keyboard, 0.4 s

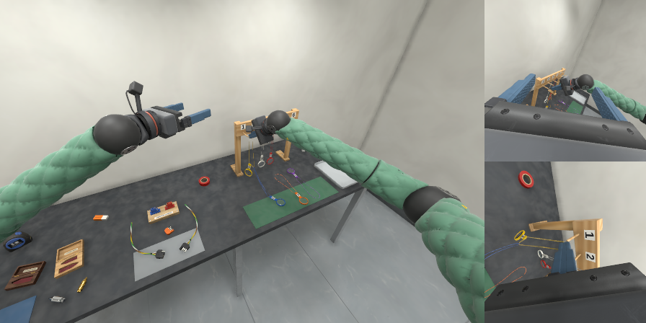R 45 479 787, -42 65 63, -36 -76 54, 0. L -145 241 538, 62 7 78, 79 -11 -61, 110. Camera 808, 0 63 78, 100 0 0

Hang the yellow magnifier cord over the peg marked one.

R> a8 f1 w15
